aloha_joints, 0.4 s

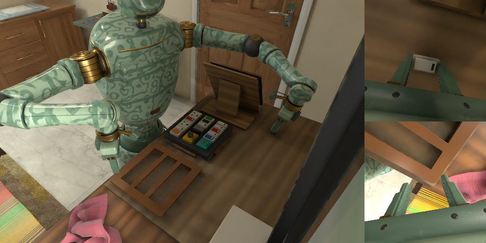R joints 114 78 -103 135 -124 104 148, 381 -318 111, 0 0 -100, 83 -56 0, 57. L joints 104 32 -108 52 -106 108 -5, 611 308 61, -25 -5 -97, -21 98 1, 45. Torso joints 214. Base. Camera 943 -507 740, -58 50 -64, 66 75 -1
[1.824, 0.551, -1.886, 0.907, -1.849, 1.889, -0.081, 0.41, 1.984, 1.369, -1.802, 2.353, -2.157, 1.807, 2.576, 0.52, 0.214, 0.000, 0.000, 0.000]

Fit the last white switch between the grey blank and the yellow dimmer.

[1.996, 0.586, -1.920, 1.275, -1.887, 1.972, -0.193, 0.32, 1.984, 1.369, -1.803, 2.352, -2.157, 1.807, 2.576, 0.52, 0.214, 0.000, 0.000, 0.000]
